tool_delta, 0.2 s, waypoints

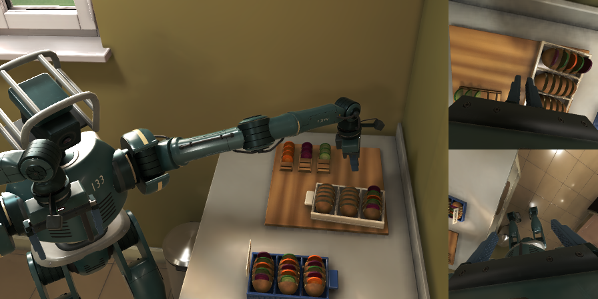R -364 759 701, 0 100 0, -86 0 -50, 110. L 334 1032 1208, 19 98 -3, -23 2 -97, 12. Base. Camera 1136, -4 62 79, 100 7 0

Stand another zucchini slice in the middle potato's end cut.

R500500500 L468463498501492497500 B500500500
